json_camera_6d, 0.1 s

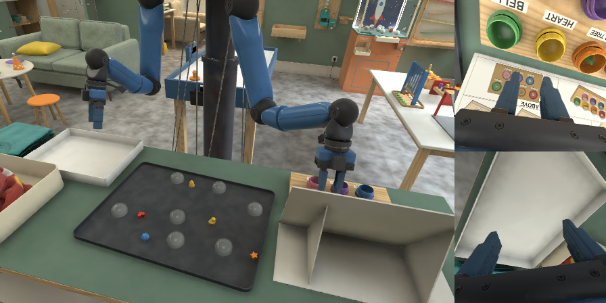R -486 -108 1026, -16 95 28, 55 32 -77, 94. L 288 112 792, -7 96 28, 99 9 -7, 33. Base. Camera 625, 4 -84 -55
{"right": {"position": [-0.486, -0.108, 1.026], "rotation": [0.821, -0.024, 0.570, 0.547, 0.321, -0.773], "gripper": 0.094}, "left": {"position": [0.288, 0.112, 0.792], "rotation": [0.092, -0.270, 0.958, 0.993, 0.091, -0.070], "gripper": 0.033}, "base": [0.000, 0.000, 0.000]}

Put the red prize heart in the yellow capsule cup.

{"right": {"position": [-0.486, -0.108, 1.026], "rotation": [0.821, -0.024, 0.570, 0.547, 0.320, -0.774], "gripper": 0.094}, "left": {"position": [0.236, 0.111, 0.788], "rotation": [0.033, -0.291, 0.956, 0.998, 0.064, -0.015], "gripper": 0.033}, "base": [0.000, 0.000, 0.000]}
